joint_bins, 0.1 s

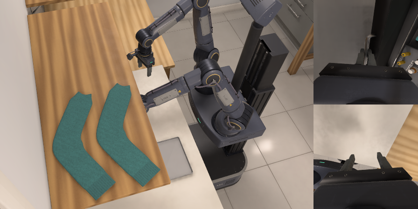R joints -25 12 -18 104 -17 68 -6, 407 -215 172, 0 1 -100, 35 -94 -1, 69. L joints -44 45 -47 81 -13 2 -64, 727 120 267, 91 0 -41, -41 0 -91, 10. Torso joints 462. Base. Camera 724 866 1466, -20 -54 -82, -95 30 3

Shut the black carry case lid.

128 128 128 128 128 128 128 159 126 128 127 130 128 127 128 16 128 128 128 128
